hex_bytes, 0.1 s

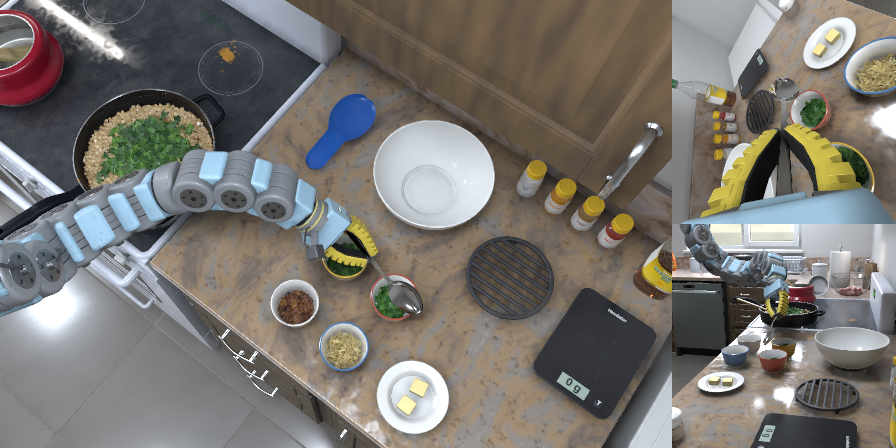R 47 1205 438, 72 63 -28, -67 53 -52, 3. Base. Camera 1375, -1 92 38, 100 1 0

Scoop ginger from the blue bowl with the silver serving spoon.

84B8527C38417EE955FFF800800800
